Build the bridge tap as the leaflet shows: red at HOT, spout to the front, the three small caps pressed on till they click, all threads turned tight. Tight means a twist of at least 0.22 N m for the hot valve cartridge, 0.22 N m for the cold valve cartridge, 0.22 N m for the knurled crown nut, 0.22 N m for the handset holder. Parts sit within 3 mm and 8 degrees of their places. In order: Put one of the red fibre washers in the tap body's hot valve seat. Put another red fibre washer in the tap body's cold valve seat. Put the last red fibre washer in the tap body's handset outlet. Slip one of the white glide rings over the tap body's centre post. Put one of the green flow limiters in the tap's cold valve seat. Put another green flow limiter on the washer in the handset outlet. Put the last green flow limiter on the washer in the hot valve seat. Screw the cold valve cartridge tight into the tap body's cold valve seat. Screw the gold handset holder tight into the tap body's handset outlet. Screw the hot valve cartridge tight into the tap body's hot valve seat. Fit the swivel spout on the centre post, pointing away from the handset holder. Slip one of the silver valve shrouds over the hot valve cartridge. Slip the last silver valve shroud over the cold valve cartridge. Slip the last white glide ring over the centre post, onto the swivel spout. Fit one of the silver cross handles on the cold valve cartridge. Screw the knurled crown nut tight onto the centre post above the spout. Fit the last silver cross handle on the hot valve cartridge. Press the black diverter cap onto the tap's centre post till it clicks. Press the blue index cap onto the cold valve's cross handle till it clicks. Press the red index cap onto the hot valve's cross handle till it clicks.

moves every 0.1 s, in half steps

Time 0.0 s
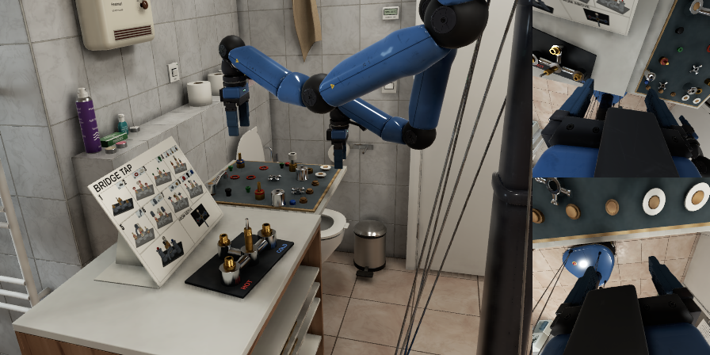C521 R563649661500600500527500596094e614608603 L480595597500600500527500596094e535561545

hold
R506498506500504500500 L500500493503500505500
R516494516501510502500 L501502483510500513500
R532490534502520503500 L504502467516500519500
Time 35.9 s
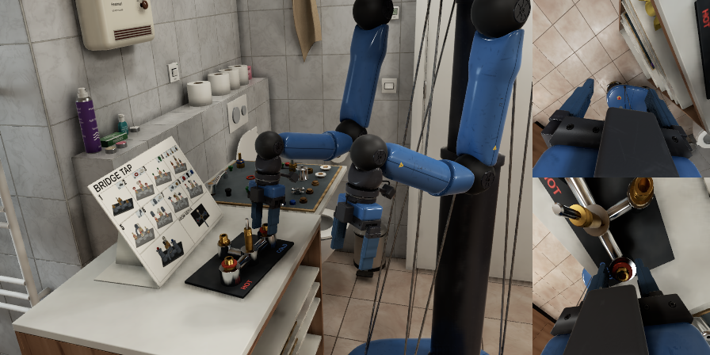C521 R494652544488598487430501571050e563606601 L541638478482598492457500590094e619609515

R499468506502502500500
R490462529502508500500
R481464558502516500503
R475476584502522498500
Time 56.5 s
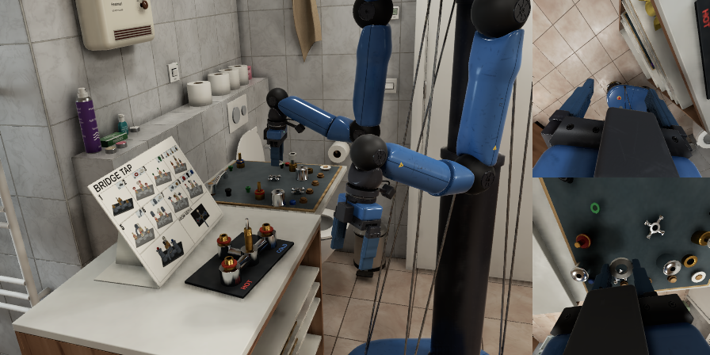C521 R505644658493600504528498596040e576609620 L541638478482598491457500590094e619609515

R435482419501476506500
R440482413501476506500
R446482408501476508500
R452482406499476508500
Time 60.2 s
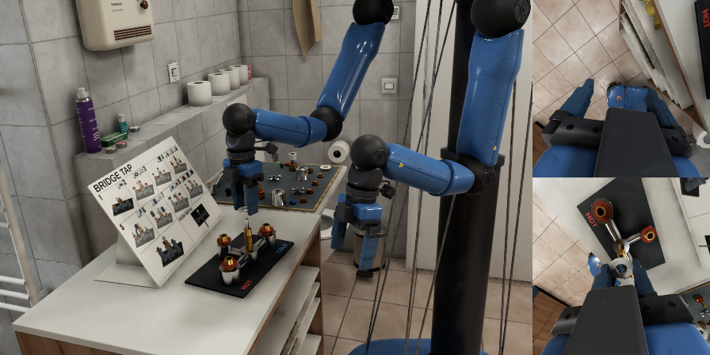C521 R484629525500600499430500571040e541590578 L541638478482598492457500590094e619609515

R498554500
R498546500500500500500
R500532500
R502520500
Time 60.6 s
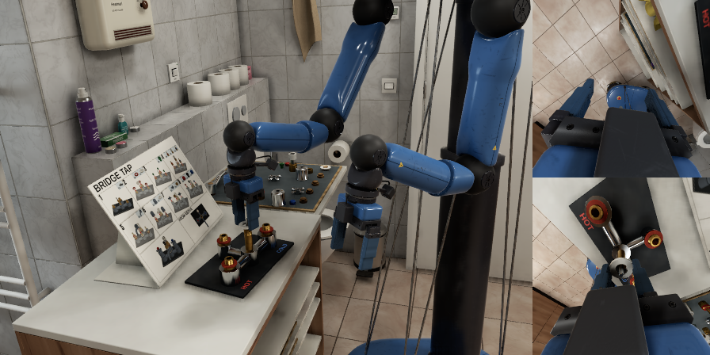C521 R484639525500600500430500571040e542591579 L540638478482598492457500590094e619609515

R500512500
R500506502
R500504502
hold
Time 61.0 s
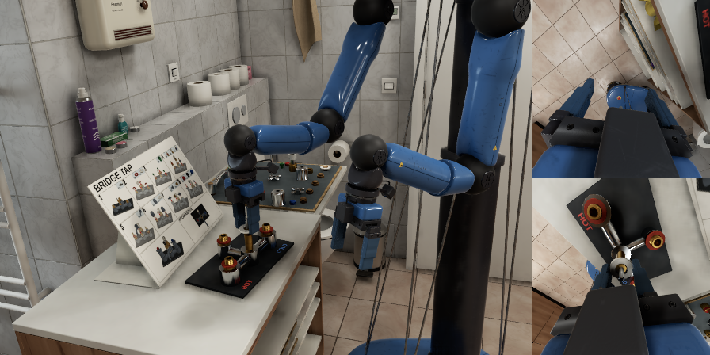C521 R484641525500600499430500571040e542591580 L541638478482598492457500590094e619609515

hold
hold
R500510500
R500522500
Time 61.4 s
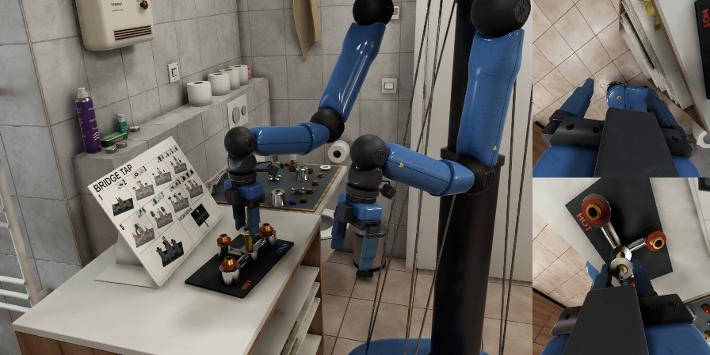C521 R484642525500600500430500571040e542591580 L541638478482598492457500590094e619609515

R500534500
R500542500
R500542500
R500536500
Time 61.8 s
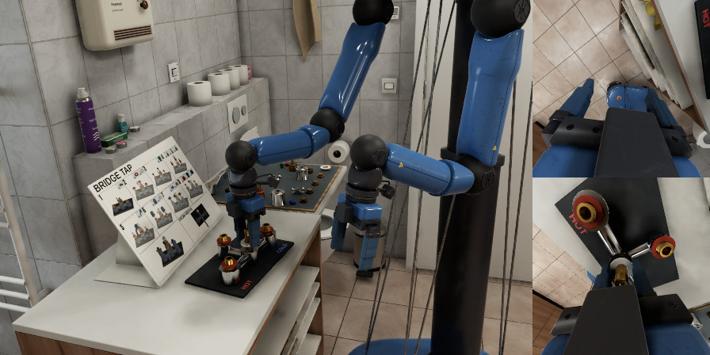C521 R484651525500600500430500571039e542592580 L541638478482598492457500590094e619609515

R500526500
R500514500
hold
R502502500
hold
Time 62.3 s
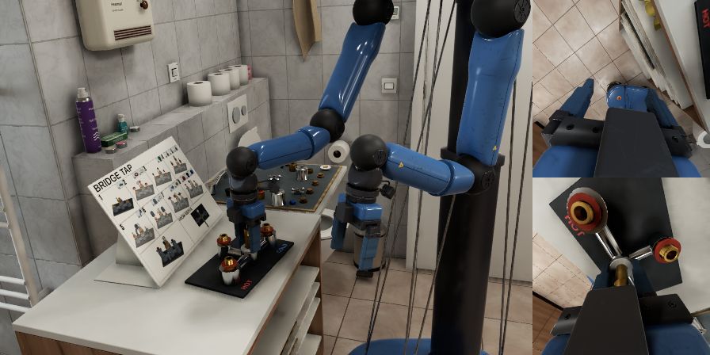C521 R484654525500600499430500571039e542592580 L541638478482598492457500590094e619609515

hold
hold
R500500500502500500516
hold
R500500500
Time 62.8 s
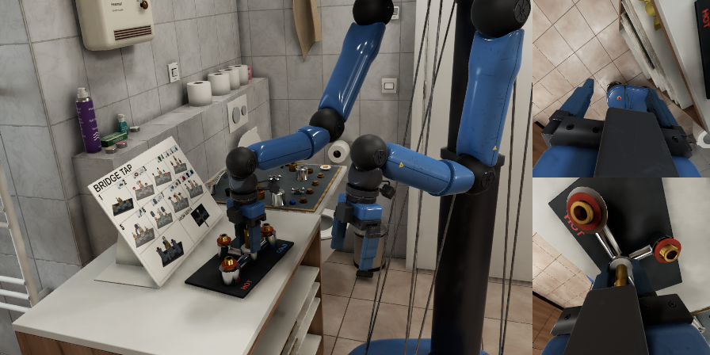C521 R484654525500600500430500571040e542591580 L541638478482598492457500590094e619609515

hold
hold
hold
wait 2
R500486500
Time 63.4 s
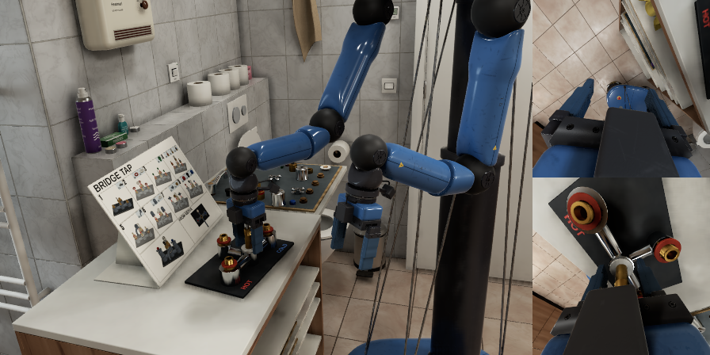C521 R484654525500600500430500571055e542591580 L541638478482598492457500590094e619609515

R500468500
R500444500
R502424502
R500418502498500502500
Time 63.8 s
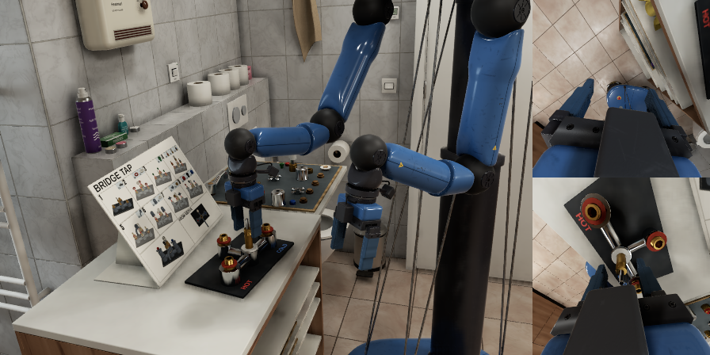C521 R484640525499600500430500571055e542591580 L541638478482598492457500590094e619609515

R499426506496502504500
R498444528495508506500
R497464556493516507479
R493486583491522509500
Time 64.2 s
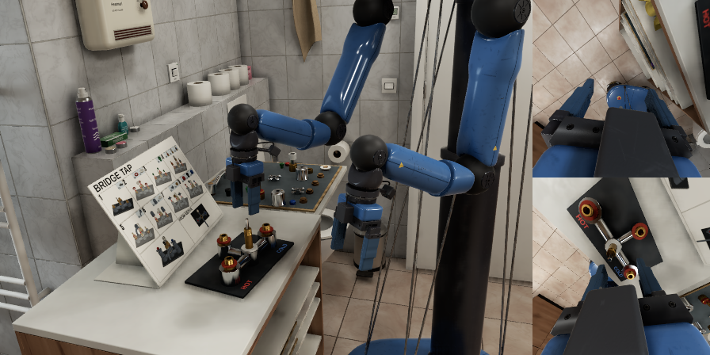C521 R483629533494600495436500577055e544594584 L541638478482598492457500590094e619609515

R493502599491526511500
R493510605495528506500
R495512605498528502500
R495514605500526500500
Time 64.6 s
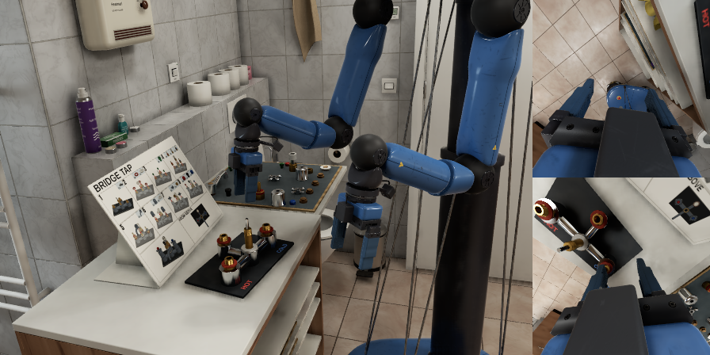C521 R482631557488599493454501589049e551602598 L541638478482598492457500590094e619609515

R495514605500526500500
R495514603500528500500
R495514605502528500500
R497514607502528500500
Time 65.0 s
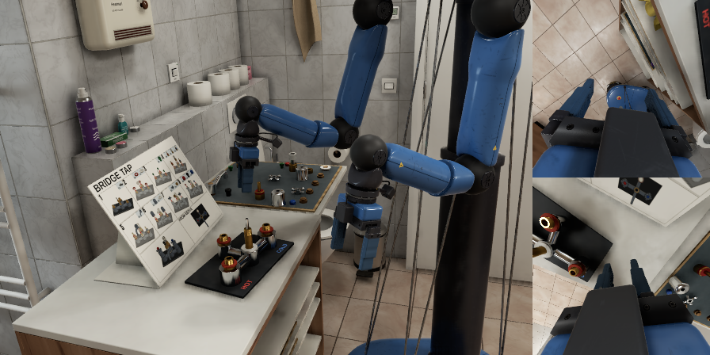C521 R480635580487599495473501596034e557605607 L541638478482598492457500590094e619609515

R497512607502526500500
R495512605502526500500
R495514603502528500500
R495512603502528500500
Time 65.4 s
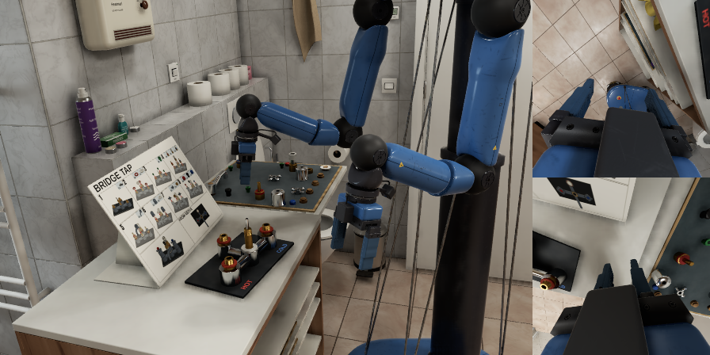C521 R480637603487599498494501600034e561607613 L541638478482598492457500590094e619609515

R497512605502526498500
R497514605501526494500
R499514606501528492500
R497512605501528492500
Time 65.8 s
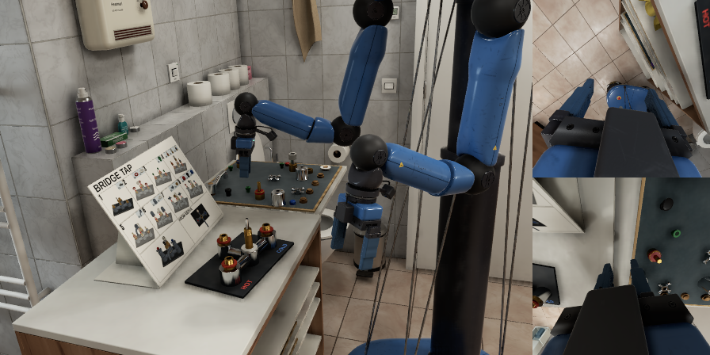C521 R479640626491600500514501599034e561607618 L541638478482598492457500590094e619609515

R497512605501528494500
R497512605499526492500
R499514602497526488500
R498520597499526490500
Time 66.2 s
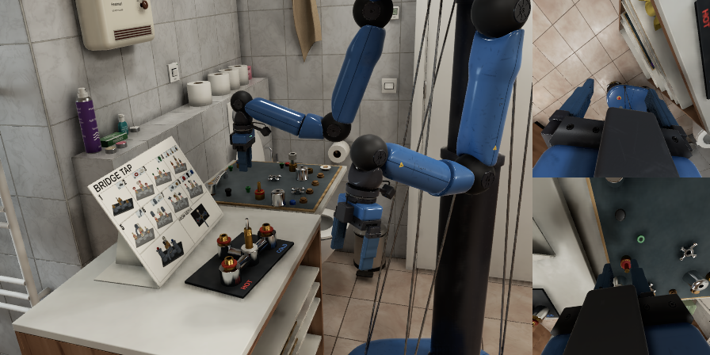C521 R479644649498600500534501594034e555605625 L541638478482598492457500590094e619609515

R498526587499522494500
R499528558500514498500
R500524528502508500500
R499512510
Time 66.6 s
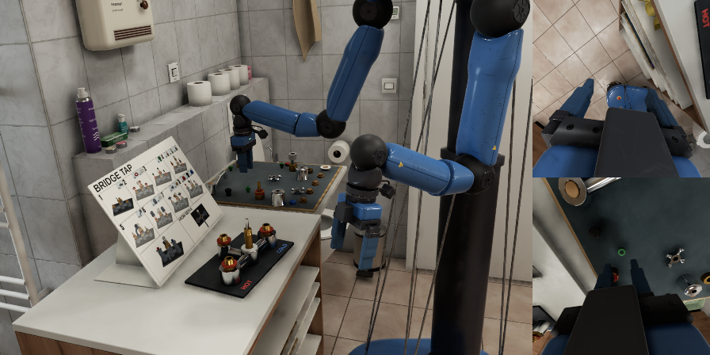C521 R479650660500600500543500590034e551603629 L540638478482598491457500590094e619609515

hold
R500500498
hold
hold
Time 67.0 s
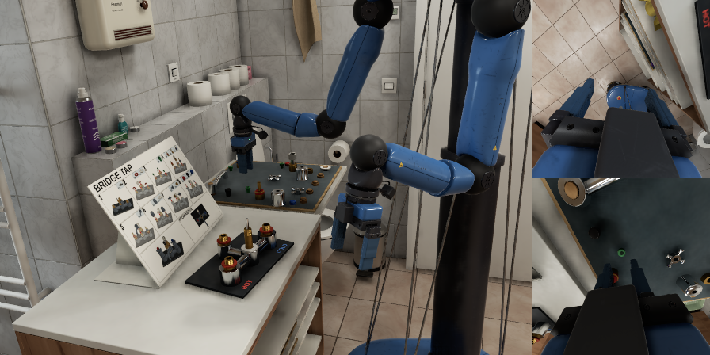C521 R478650660500600500543500590034e551603629 L541638478482598492457500590094e619609515

hold
R500512500
R502528500
R502552500
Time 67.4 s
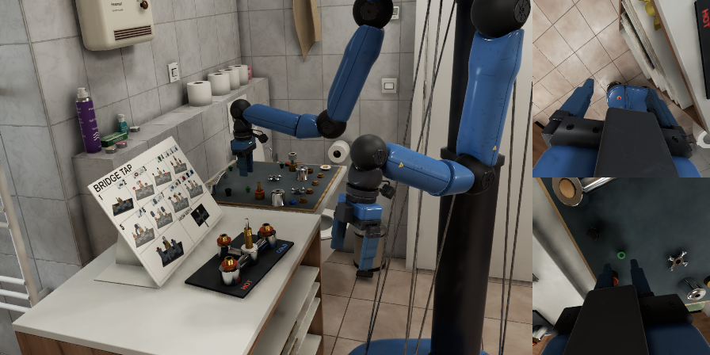C521 R479654660500600500543500590034e552603629 L541638478482598492457500590094e619609515

R500566500
R500558500
R500540500
R502528500
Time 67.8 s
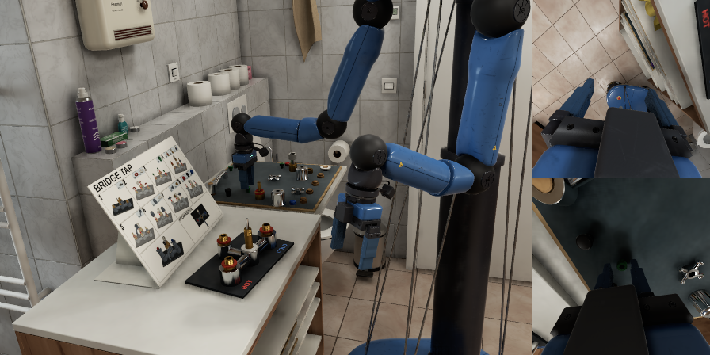C521 R478666660500600500543500590034e552603629 L540638478482598492457500590094e619609515

R502520500
hold
R500502500
R500500500500500500479
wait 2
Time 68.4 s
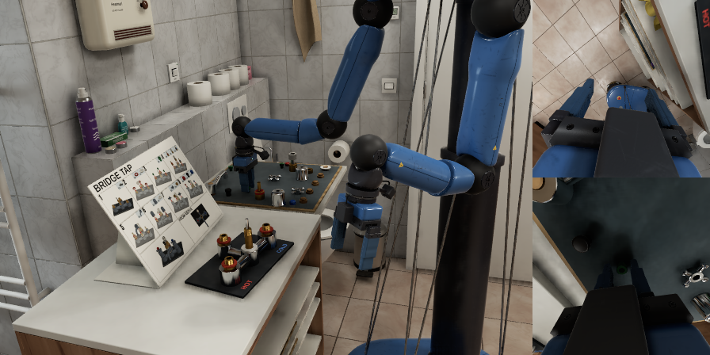C521 R479668660500600500543500590034e552603629 L541638478482598492457500590094e619609515

hold
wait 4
R500500500500500500492
hold
hold
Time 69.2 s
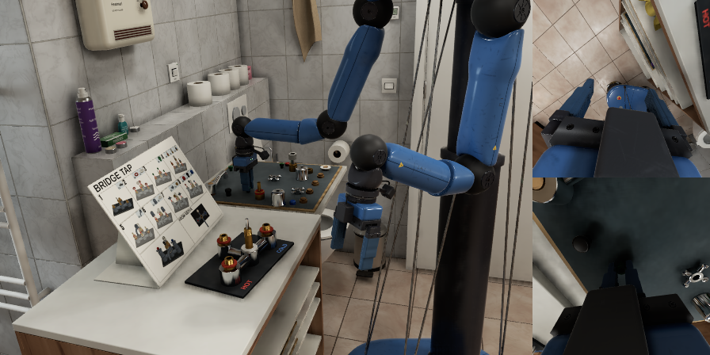C521 R479668660500600500543500590018e552603629 L541638478482598492457500590094e619609515

R500484500
R500468496
R500456474500494500500
R499450448500484500500
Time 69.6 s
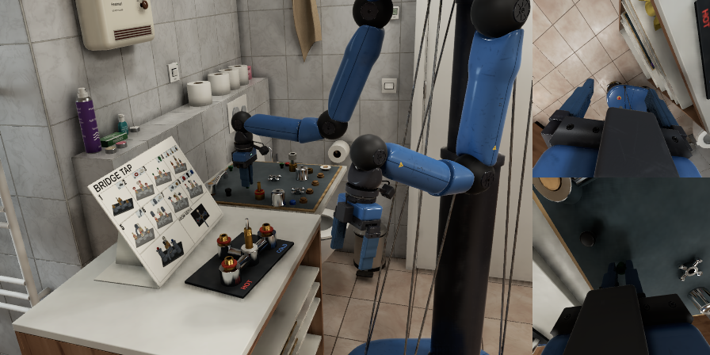C521 R478662658500600500542500591018e553604628 L540638478482598491457500590094e619609515

R497456424500476500500
R494466408500472500500
R495474400498470498500
R497478398498470498500
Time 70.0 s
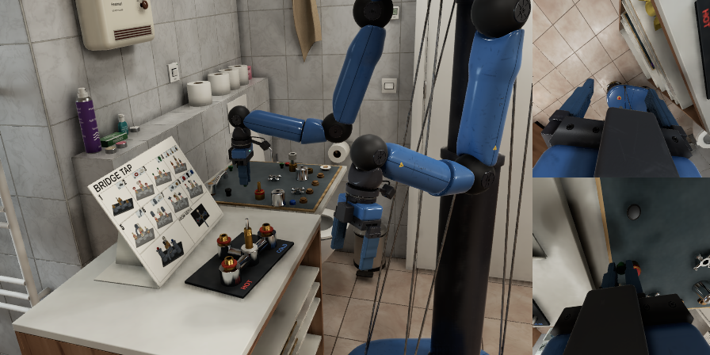C521 R478654639500600501522499597018e555605622 L541638478482598492457500590094e619609515

R499478398498470500500
R503478399498470500500
R507478399500470500500
R509478399500468500500
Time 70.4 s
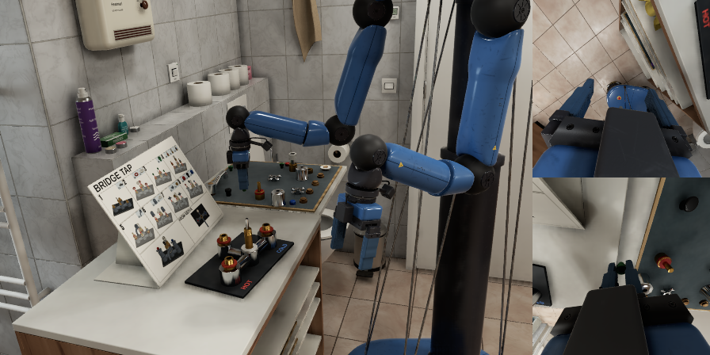C521 R478649616500600501499499600018e557606616 L541638478482598491457500590094e619609515

R511476399498468500500
R511476399498470502500
R513478400497470508500
R515478400495470512500
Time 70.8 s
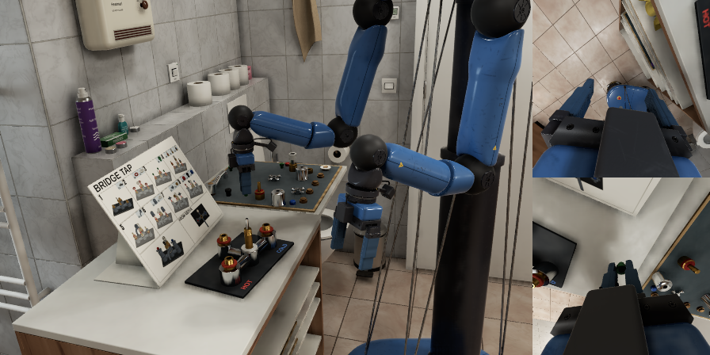C521 R481644594497600500476499597018e558606611 L540638478482598491457500590094e619609515

R519478400497468510500
R522476402497468506500
R524476402497470506500
R526478401495470508500
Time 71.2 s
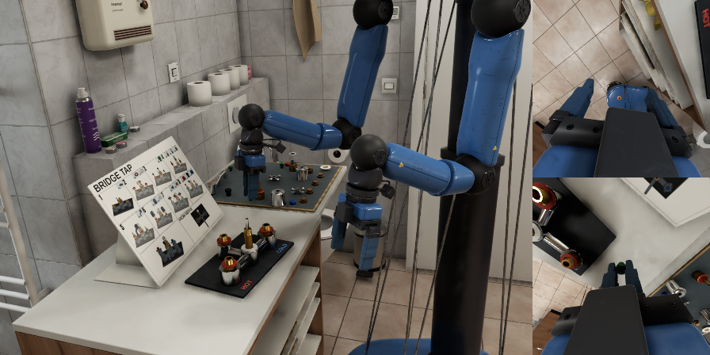C521 R486639572491599496454499589018e559606606 L541638478482598491457500590094e619609515

R530478403497470506500
R532480407498470500500
R531488419501474494500
R527500437507480489500
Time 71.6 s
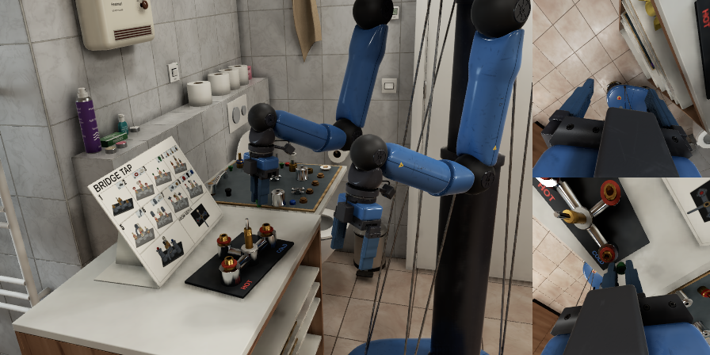C521 R492635552491599494435499576018e558604600 L541638478482598491457500590094e619609515

R519510460511486485500
R510518481509492485500
R503512494505498492500
R502504500
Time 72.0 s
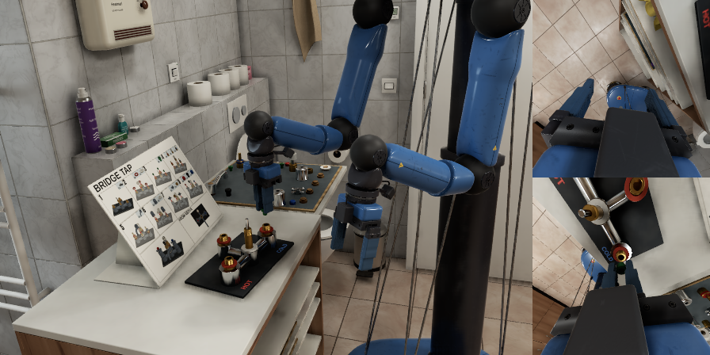C521 R495638546500600500430500572018e554602594 L540638478482598492457500590094e619609515

hold
hold
R500512500
R500526500
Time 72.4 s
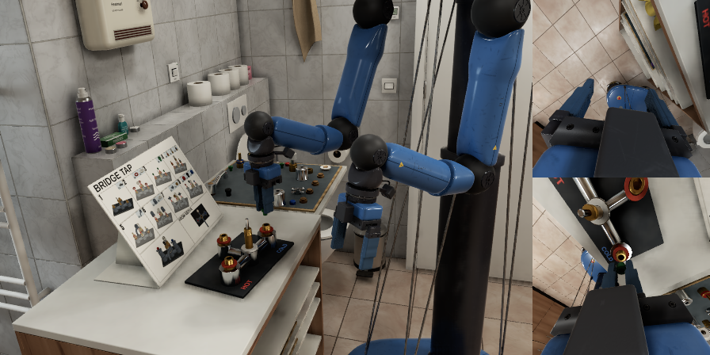C521 R495639546500600500430500572018e554602595 L541638478482598492457500590094e619609515

R500532500
R500530500
R502526502
R502520500
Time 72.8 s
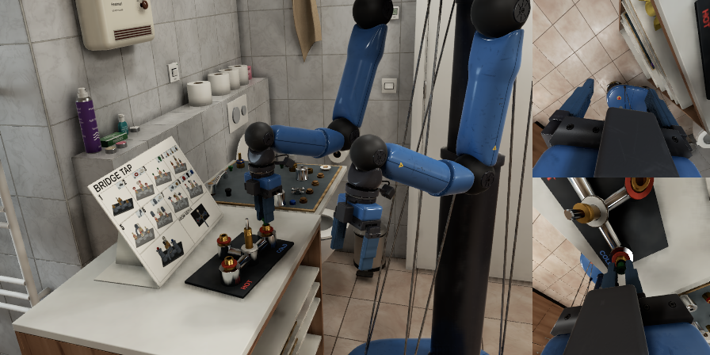C521 R495646546500600500430500572018e556603596 L540638478482598492457500590094e619609515

R500516500
R500512500
R500506500
hold
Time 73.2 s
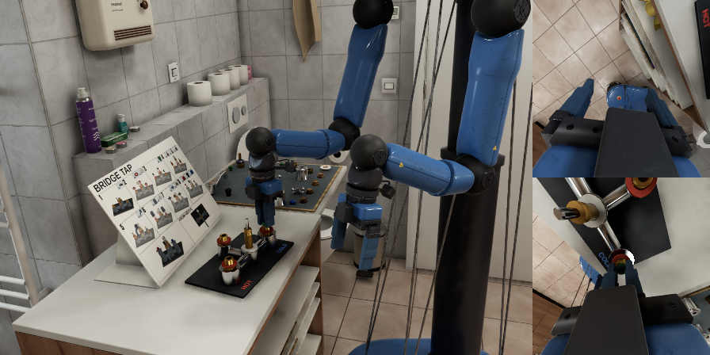C521 R495648546500600500430500572018e556603596 L541638478482598492457500590094e619609515

hold
R500500500500500500513
hold
hold
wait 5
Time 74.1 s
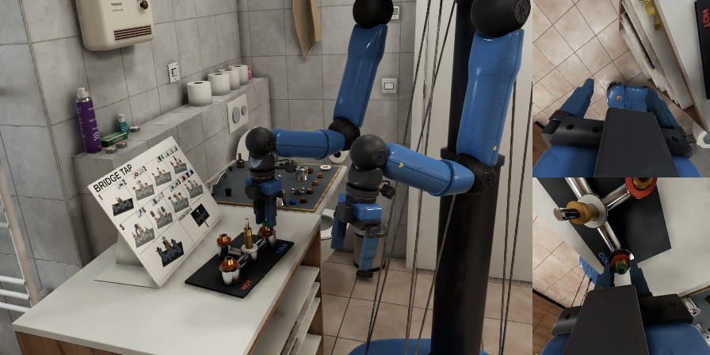C521 R495648546500600500430500572031e556603596 L541638478482598492457500590094e619609515

hold
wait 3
R500484504
R497470512500504500500
R487468539496518504500
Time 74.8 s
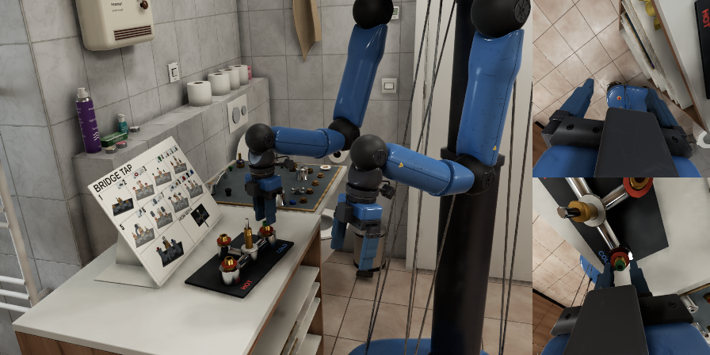C521 R495645547500600500431500573031e556603596 L541638478482598492457500590094e619609515

R480472570493532509503
R476482592493542509500
R475494603495546506500
R475502605498546504500
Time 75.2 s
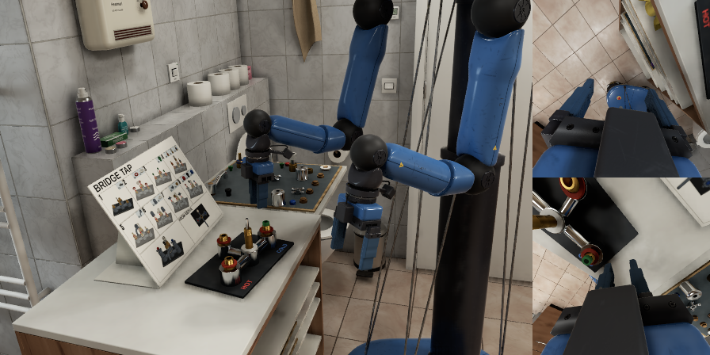C521 R490641566493600496455501589031e560606605 L541638478482598492457500590094e619609515

R477502604500548500500
R481502606500548498500
R485502608500548500500
R489504607500548500500
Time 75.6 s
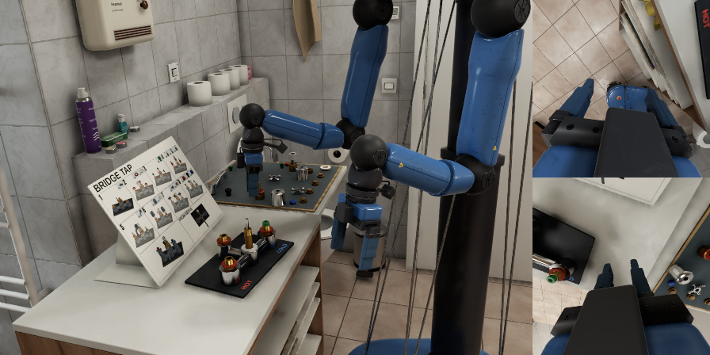C521 R486642589492600497490502600034e563607612 L540638478482598492457500590094e619609515

R493502609500550500500
R497502609500550500500
R499502608500550500500
R499502608500550500500
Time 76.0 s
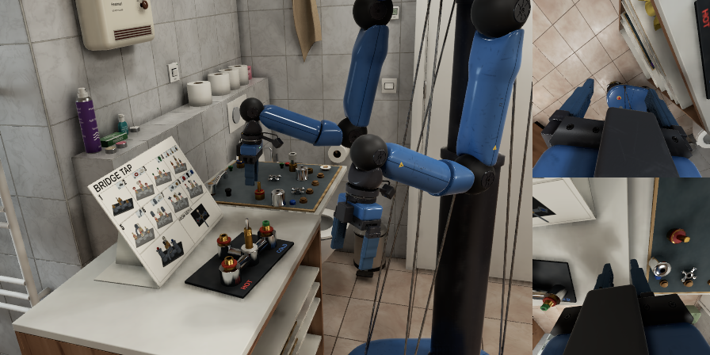C521 R485642613492600499528503596034e566608616 L541638478482598492457500590094e619609515

R503502608500548500500
R508502610500548500500
R512502609500550500500
R514502609500550500500
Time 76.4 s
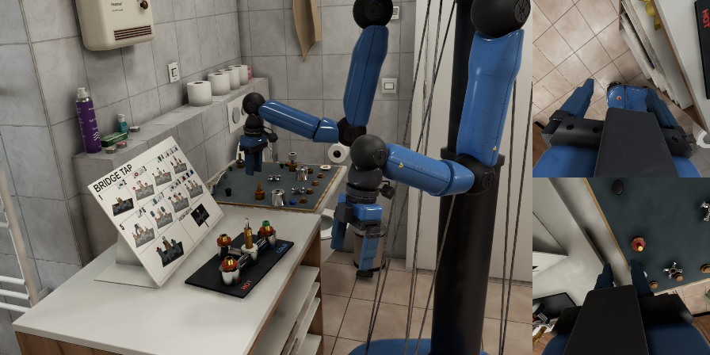C521 R486643637492600501562505579034e566608620 L541638478482598492457500590094e619609515

R515502607500550500500
R521502607500550496500
R525502604497550490500
R527502604495548488500
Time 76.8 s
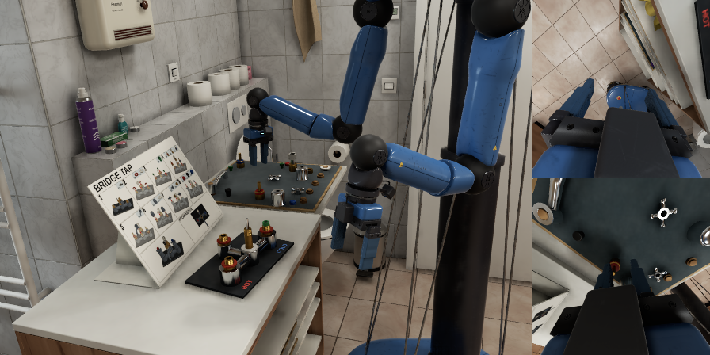C521 R491643660496600501587503550034e562607626 L541638478482598492457500590094e619609515

R529502604497548492500
R531502604500548496500
R533500604500548498500
R537500601500548498500
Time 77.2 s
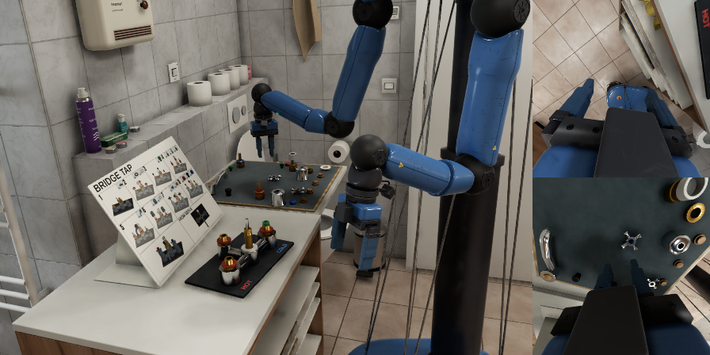C521 R498644683500600499599501515034e559604635 L540638478482598492457500590094e619609515

R539502599502548500500
R539502599502548500500
R539504599502548500500
R536510595502546500500
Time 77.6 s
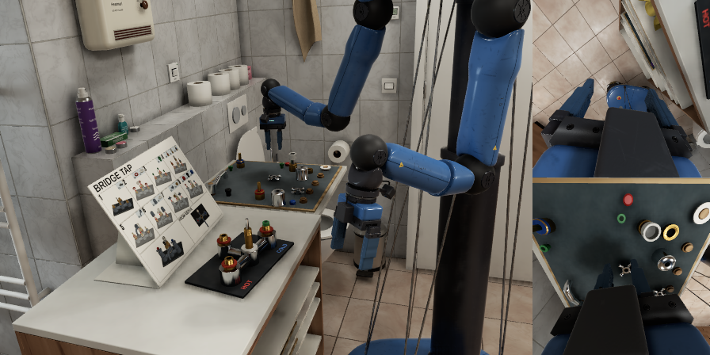C521 R506645705500600500598500478034e557601645 L541638478482598492457500590094e619609515

R534516587500540500500
R523520560500528500500
R513522531502514500500
R505514510
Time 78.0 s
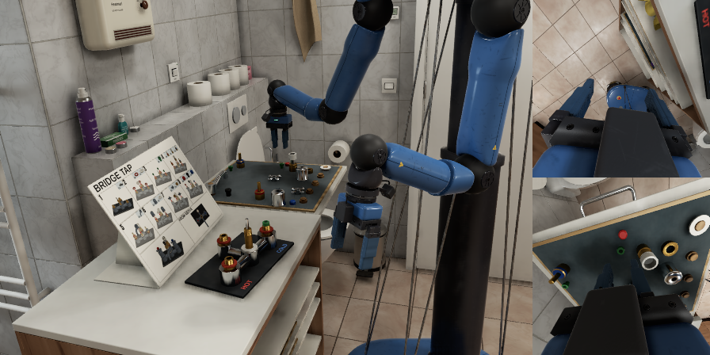C521 R512649719500600499590500457034e557598653 L541638478482598491457500590094e619609515

hold
R500500498500500500500
hold
hold
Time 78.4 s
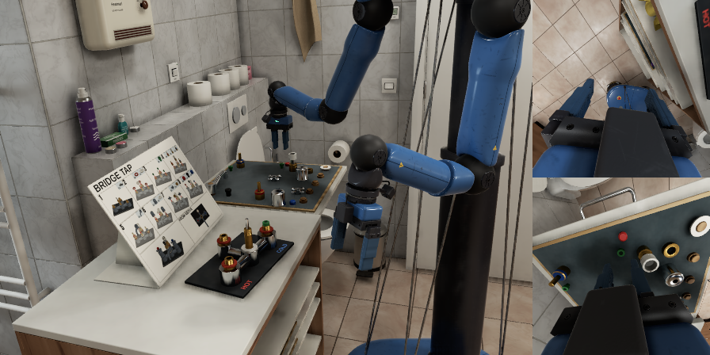C521 R512650719500600500590500457034e557598653 L541638478482598492457500590094e619609515

R500514500
R500530498
R500550498
R498566498
